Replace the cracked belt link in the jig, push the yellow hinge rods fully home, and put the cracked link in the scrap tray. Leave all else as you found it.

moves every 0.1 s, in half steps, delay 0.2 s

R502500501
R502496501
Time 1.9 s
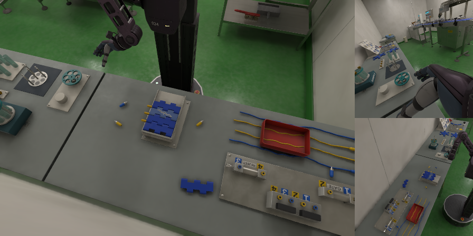C563 R411655401439559447445516582081t513490603i518589604m503590605r489590602l476588586e427571425

R502488501e500490500
R502478501e500478500
R502468501e501468498
R502458501e500460500
R502448501e499450504
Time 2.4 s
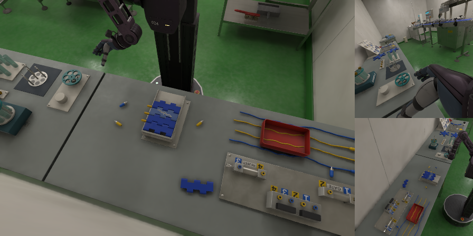C563 R411652401439559447445516582081t513490603i518589604m503590605r489590602l476588586e427568425

R504438501e499444508
R504442501e500446504
R502446501e499448502
R502452501e501452498
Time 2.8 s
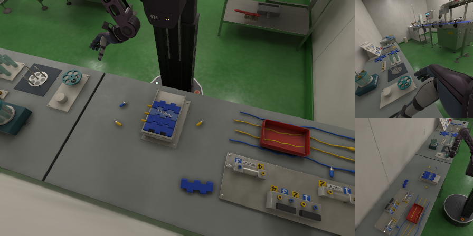C563 R411642401439559447445516582081t513490603i518589604m503590605r489590602l476588586e426558427

R503450499e500452500
R503452499e501454498
R502452501e500452500
R502450501e500452500
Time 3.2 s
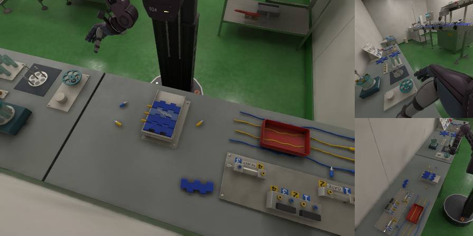C563 R411633401439559447445516582081t513490603i518589604m503590605r489590602l476588586e426549427

R502452501e501452498
R502450501e501452498
R502452501e501452498
R504450501e500450500
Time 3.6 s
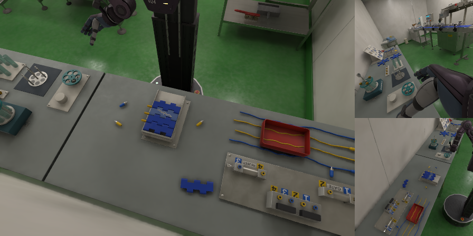C563 R411624401439559447445516582081t513490603i518589604m503590605r489590602l476588586e426539427

R504450501e500452500
R502450501e500452500
R502452501e501452498
R502450501e500450500
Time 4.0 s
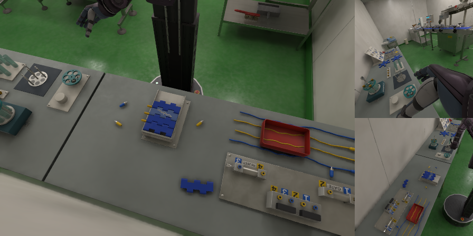C563 R411613401439559447445516582081t513490603i518589604m503590605r489590602l476588586e426530427

R504452501e501452498
R503450499e500452500
R503452499e501452498
R502454501e501454496
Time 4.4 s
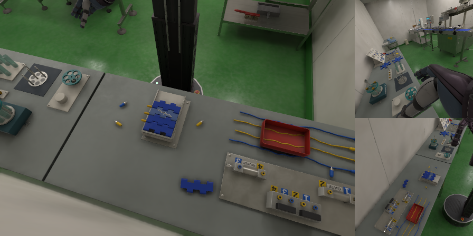C563 R411605401439559447445516582081t513490603i518589604m503590605r489590602l476588586e426521426

R504464501e504458491
R504474501e503470493
R503486499e501484496
Re500494500
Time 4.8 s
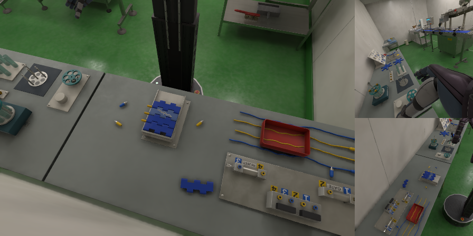C563 R411597401439559447445516582081t513490603i518589604m503590605r489590602l476588586e427513425

R502496501
hold
hold
hold
